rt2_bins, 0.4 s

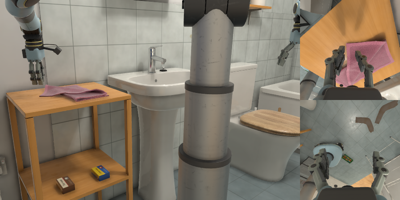R 486 -406 937, 0 0 -100, 0 -100 0, 104. L 348 671 868, 11 2 -99, 98 15 11, 29. Camera -648 69 1075, 96 12 -26, 13 -99 0

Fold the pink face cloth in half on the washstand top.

0 128 128 128 128 128 128 0 127 133 128 126 127 132 184
